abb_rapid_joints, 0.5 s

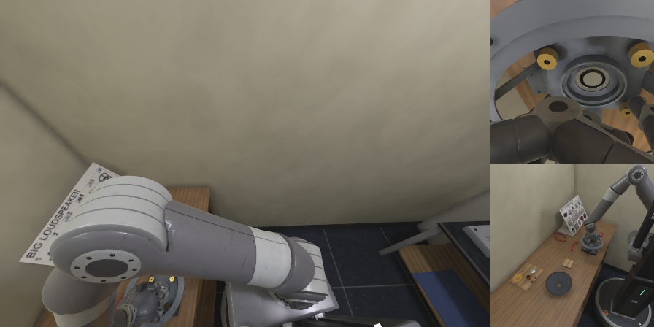R joints -74 41 23 114 -63 60 44, 128 436 79, 35 -18 -92, 34 94 -6, 20, tips 0 30 122, 30 -53 61, 0 73 182, -30 -55 58. Torso joints 818. Base. Camera 15 142 864, 64 -13 -75, -20 -98 0
MoveAbsJ [-73.6,40.7,23.4,114.5,-63.0,60.3,44.0], vmax, fine, tool0;
g_MoveTo 19.9;
Set_thumb [0.0,29.6,121.9];
Set_index [30.3,-53.3,60.5];
Set_middle [0.0,72.7,181.9];
Set_ring [-30.3,-54.9,57.8];
Set_torso [818.0];
Set_base [0.0,0.0,0.0];

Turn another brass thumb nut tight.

MoveAbsJ [-71.7,39.8,22.2,118.0,-64.0,56.4,45.7], vmax, fine, tool0;
g_MoveTo 19.5;
Set_thumb [0.0,29.3,123.1];
Set_index [30.3,-52.2,60.3];
Set_middle [0.0,72.5,181.6];
Set_ring [-30.3,-53.7,57.5];
Set_base [-0.3,0.0,0.1];
